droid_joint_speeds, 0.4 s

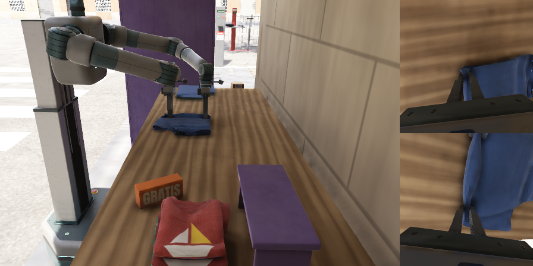R joints 72 -10 -99 89 -106 94 100, 440 155 19, 0 -17 -99, 0 -98 17, 18. L joints 77 34 -97 89 84 -67 -125, 640 156 18, 1 -18 -98, 0 -98 18, 18. Torso joints 737. Base. Camera 675 -1470 593, -4 92 -38, 100 4 1

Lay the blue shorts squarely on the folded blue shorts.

[0.00, 0.02, 0.00, 0.03, 0.00, 0.00, 0.01, 0.94, 0.00, -0.02, 0.01, -0.01, 0.00, 0.00, 0.01, 0.93, 0.000, 0.000, 0.000, 0.000]
